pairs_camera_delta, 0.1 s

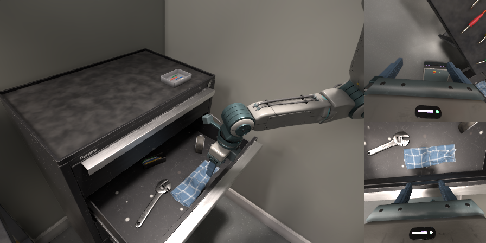R 112 145 692, -16 72 67, 65 -44 62, 66. L -296 373 105, -4 79 61, -7 -61 79, 110. Camera 715, 5 -79 -61

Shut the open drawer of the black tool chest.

R: position x=+50 y=+30 z=-32 rotation rx=+5.4 ry=-3.2 rz=+5.4 grip=-40 | L: position x=+0 y=+1 z=-1 rotation rx=+0.1 ry=+0.0 rz=+0.1
